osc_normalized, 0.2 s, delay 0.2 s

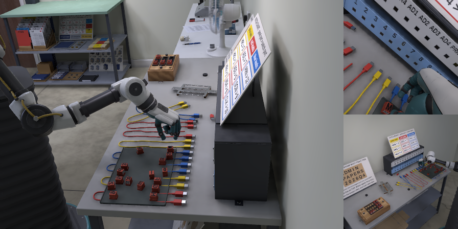R 498 -517 912, 0 1 -100, 84 -54 0, 14, tips 15 27 125, 15 68 126, 6 43 74, -10 40 66, -21 39 59. Base. Camera 23 -1448 1570, 41 78 -48, 87 -50 -7

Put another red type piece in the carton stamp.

[0.003, 0.006, -0.057, 0.000, 0.000, 0.000, 0.72, 0.000, 0.000, 0.000, 0.000, 0.000, 0.000, 0.000, 0.000, 0.000, 0.000, 0.000, 0.000, 0.000, 0.000, 0.000, 0.000, 0.000, 0.000]
